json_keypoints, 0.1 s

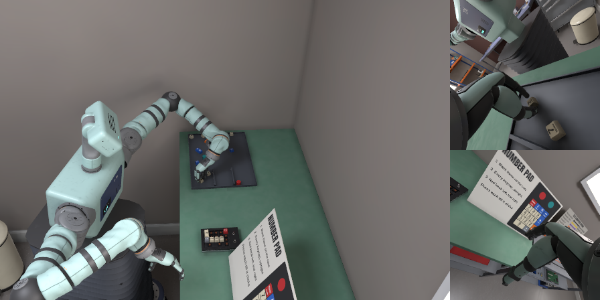R 421 -281 224, 0 0 -100, 100 0 0, 81, tips 13 -10 103, 18 89 104, 3 90 105. L 365 352 22, -3 -5 -100, 55 84 -6, 13, tips 13 -20 104, 13 -56 106, 6 -37 62. Camera 722 -985 1331, -14 76 -63, 98 21 3
{"right": {"points": [420.9, -281.2, 343.8, 370.2, -281.4, 223.9, 470.8, -281.4, 223.6], "thumb": [12.6, -10.4, 103.3], "index": [17.8, 89.0, 104.3], "middle": [3.4, 89.6, 105.3]}, "left": {"points": [369.2, 358.3, 141.4, 374.3, 366.2, 20.6, 356.1, 338.4, 22.7], "thumb": [12.9, -20.4, 104.3], "index": [12.5, -55.9, 105.7], "middle": [5.5, -36.7, 61.8]}}

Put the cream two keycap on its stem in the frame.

{"right": {"points": [420.4, -281.5, 343.8, 369.8, -281.5, 224.0, 470.4, -281.6, 223.7], "thumb": [12.6, -10.3, 103.3]}, "left": {"points": [369.1, 358.1, 138.7, 372.8, 363.7, 18.1, 357.7, 340.5, 19.7], "thumb": [12.9, -23.9, 104.2], "index": [13.6, -49.3, 105.7], "middle": [5.5, -36.9, 61.3]}}
